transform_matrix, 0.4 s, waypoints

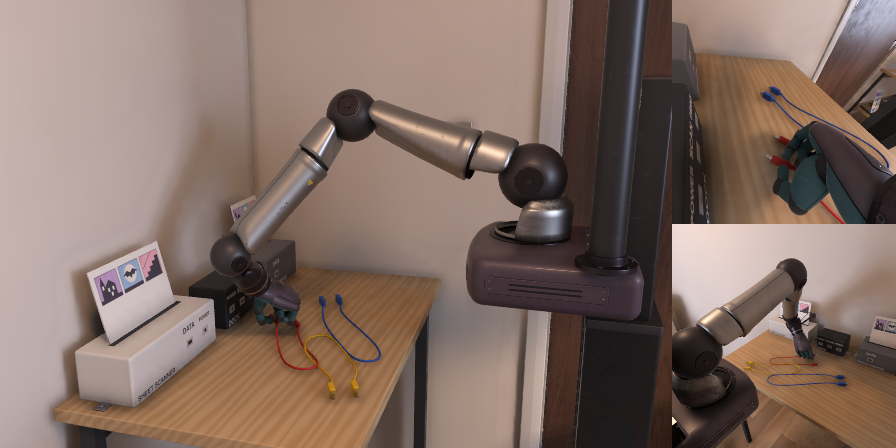R 565 1 15, 24 -24 -94, -70 -72 0, 0, tips 18 35 106, 19 56 107, 6 43 67, -10 40 59, -21 40 54. Base. Camera 8 1177 551, 33 -91 -24, -94 -33 -1
matrix: 0.674 -0.699 0.238 0.565 -0.657 -0.715 -0.238 0.001 0.337 0.004 -0.942 0.015; gripper: 0.000; thumb: 0.018 0.035 0.106; index: 0.019 0.056 0.107; middle: 0.006 0.043 0.067; ring: -0.010 0.040 0.059; little: -0.021 0.040 0.054
base: 0.000 0.000 0.000

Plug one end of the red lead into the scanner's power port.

matrix: 0.903 -0.327 0.281 0.559 -0.306 -0.945 -0.115 0.067 0.303 0.018 -0.953 0.051; thumb: 0.019 0.042 0.102; index: 0.020 0.049 0.104; middle: 0.006 0.044 0.063; ring: -0.010 0.041 0.057; little: -0.021 0.041 0.052
